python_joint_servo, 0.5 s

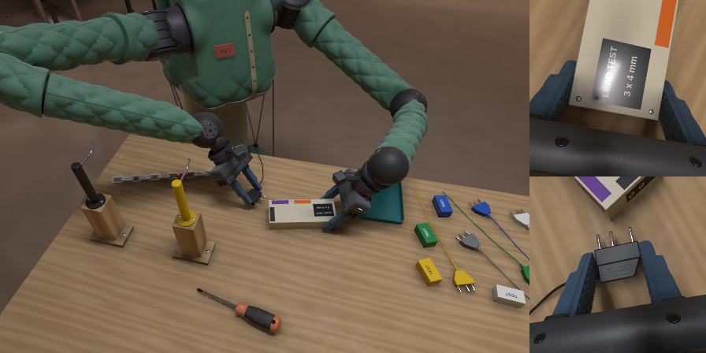R joints -52 125 40 139 -128 40 68, 625 -185 33, 52 33 -79, 53 -85 0, 41. L joints 63 25 -57 95 -85 91 -54, 765 -40 20, -26 -51 -82, -89 45 0, 72. Torso joints 493. Camera 1190 -439 783, -60 31 -74, 47 88 -1
right.servo_j([-0.906, 2.186, 0.705, 2.418, -2.237, 0.706, 1.182])
right.gripper.move(0.041)
left.servo_j([1.102, 0.443, -0.990, 1.650, -1.488, 1.593, -0.938])
left.gripper.move(0.072)
torso.move(0.493)

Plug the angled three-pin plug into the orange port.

right.servo_j([-0.912, 2.272, 0.740, 2.465, -2.315, 0.909, 1.542])
right.gripper.move(0.031)
left.servo_j([1.076, 0.465, -0.990, 1.755, -1.580, 1.492, -0.691])
left.gripper.move(0.062)
torso.move(0.492)
